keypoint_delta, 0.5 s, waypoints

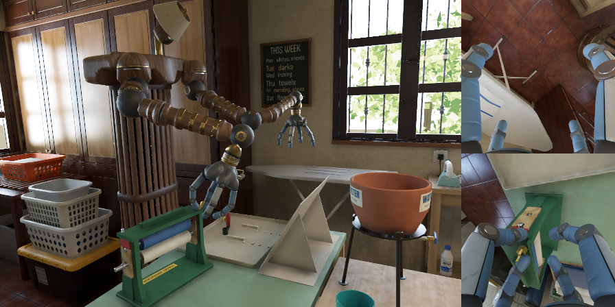R -100 378 1101, -47 88 -5, 10 0 -100, 60, tips 0 -40 179, 39 0 179, 0 40 179, -34 0 176. L 397 298 2075, 0 100 0, -47 0 -88, 195, tips 0 110 179, 110 0 179, 0 -110 179, -110 0 179. Base. Camera 596, -1 17 99, 100 4 0

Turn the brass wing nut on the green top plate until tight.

R507501541501499495500499504t500499500i500500500m500500500r492502503 L500500500 B500500500
